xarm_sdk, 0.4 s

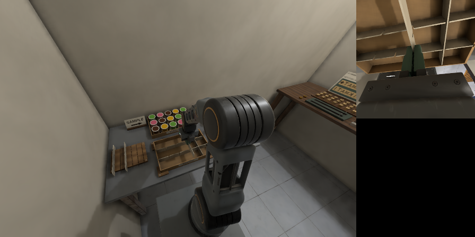R 389 -38 85, 0 0 -100, 3 -100 0, 1. Camera 18 141 662, 68 -22 -70, -31 -95 0
arm.set_servo_cartesian([389.0, -38.1, 84.7, -179.7, 0.0, 1.7])
arm.set_gripper_position(11)

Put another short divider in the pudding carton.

arm.set_servo_cartesian([389.3, -38.5, 76.2, -179.9, -0.1, 1.7])
arm.set_gripper_position(23)
